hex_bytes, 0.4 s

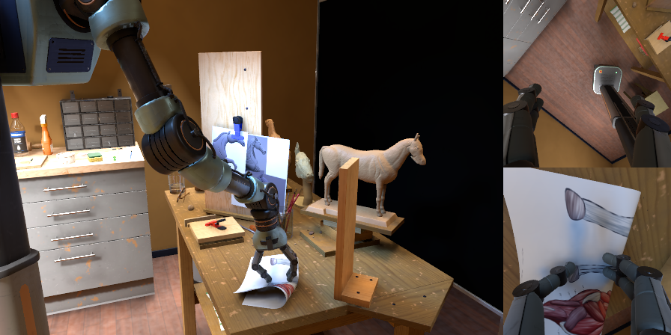R 63 553 947, 19 98 0, 98 -19 -3, 39, tips 0 -25 143, 12 30 146, -12 31 146. L -687 -24 1292, 0 100 0, 90 0 -43, 126, tips 0 75 145, 12 -74 147, -12 -74 147. Camera 1353, 0 25 97, 100 1 0

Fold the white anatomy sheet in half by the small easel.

80580F82D9547FF8067E28007AB8008008117FF80080F7FF8038077FF800800800000800800800800800800800800800
